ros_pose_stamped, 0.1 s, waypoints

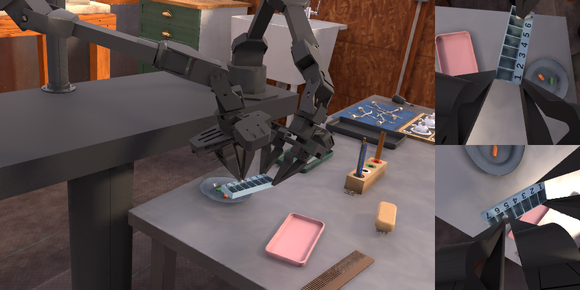R 449 17 115, 16 27 -95, 30 90 30, 7. L 457 104 89, -9 -49 -87, -99 17 1, 35. Camera 930 -584 489, -62 68 -38, 71 70 9
right_pose: {position: {x: 0.4491, y: 0.0167, z: 0.1146}, orientation: {x: 0.165, y: 0.974, z: 0.146, w: 0.058}}
right_gripper: {position: 0.0066}
left_pose: {position: {x: 0.4572, y: 0.1041, z: 0.0890}, orientation: {x: 0.625, y: -0.737, z: 0.165, w: 0.200}}
left_gripper: {position: 0.0346}

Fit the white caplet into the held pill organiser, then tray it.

right_pose: {position: {x: 0.4514, y: 0.0113, z: 0.1010}, orientation: {x: 0.157, y: 0.975, z: 0.147, w: 0.059}}
right_gripper: {position: 0.0020}
left_pose: {position: {x: 0.4572, y: 0.1042, z: 0.0882}, orientation: {x: 0.621, y: -0.740, z: 0.163, w: 0.202}}
left_gripper: {position: 0.0298}
